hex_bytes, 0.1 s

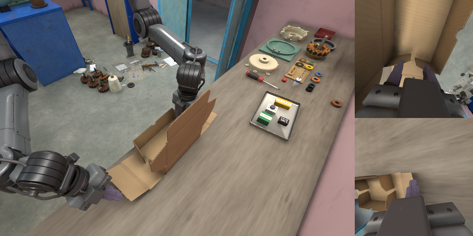R -165 535 156, 47 88 4, -59 35 -73, 0. L 39 547 459, -2 100 2, -78 -3 63, 53. Base. Camera 1409, 1 77 64, 100 -2 0

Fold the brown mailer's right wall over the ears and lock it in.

7B68688E086680082EFFF8008008008008008006BE800800800
